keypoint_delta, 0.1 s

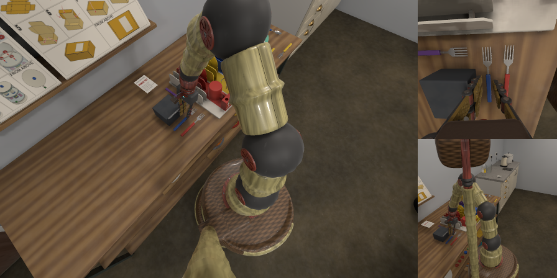R -122 778 491, -18 98 -7, 77 9 -64, 26. Base. Camera 838, 0 92 40, 100 0 0

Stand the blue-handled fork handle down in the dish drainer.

R500515499497500503504501498 B500500500
